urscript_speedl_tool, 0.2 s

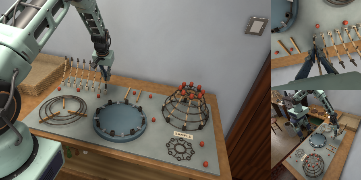R -116 565 914, 6 95 31, -98 0 20, 7. Base. Camera 686, 5 57 82, 100 -8 0

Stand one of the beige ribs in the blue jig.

speedl(in_tool([0.068, -0.107, -0.097, -0.21, -0.01, -0.67]), a=5)
rq_move(255)
set_base([0.000, 0.000, 0.00])
